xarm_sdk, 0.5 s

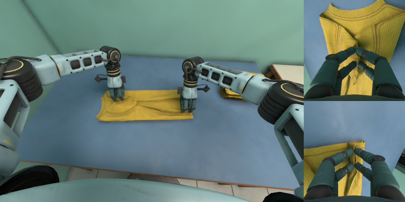R 460 -133 34, -41 -6 -91, -90 -12 41, 0, tips 18 -9 130, 19 7 132, -19 7 129, -19 -8 128. L 486 215 46, -34 -4 -94, 93 12 -34, 0, tips 19 11 131, 19 -4 132, -19 -1 130, -19 16 130. Base. Head 6 56. Camera 125 7 588, 55 5 -83, 10 -100 0
right.set_servo_cartesian([460.0, -132.6, 33.6, 155.6, 0.0, -82.1])
right.set_gripper_position(0)
right.move_thumb(18.3, -8.8, 130.5)
right.move_index(18.6, 7.1, 132.2)
right.move_middle(-18.6, 7.4, 128.6)
right.move_ring(-18.6, -8.4, 128.2)
left.set_servo_cartesian([485.6, 214.9, 46.1, -160.1, 0.1, 97.1])
left.set_gripper_position(0)
left.move_thumb(18.8, 10.6, 130.6)
left.move_index(18.6, -4.4, 132.3)
left.move_middle(-18.6, -0.5, 130.2)
left.move_ring(-18.6, 15.9, 129.8)
base.move(0.0, 0.0, 0.0)
head.move(5.6, 56.1)

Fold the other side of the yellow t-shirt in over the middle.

right.set_servo_cartesian([466.9, -131.5, 33.2, 148.0, 0.3, -82.2])
right.move_thumb(18.2, 22.2, 109.2)
right.move_index(18.6, -37.1, 92.1)
right.move_middle(-18.6, -28.7, 98.7)
right.move_ring(-18.6, 28.0, 99.6)
left.set_servo_cartesian([487.1, 214.5, 42.8, -151.6, 0.4, 97.2])
left.move_thumb(18.8, -20.8, 109.3)
left.move_index(18.6, 39.5, 90.4)
left.move_middle(-18.6, 37.5, 93.1)
left.move_ring(-18.6, -25.8, 99.9)
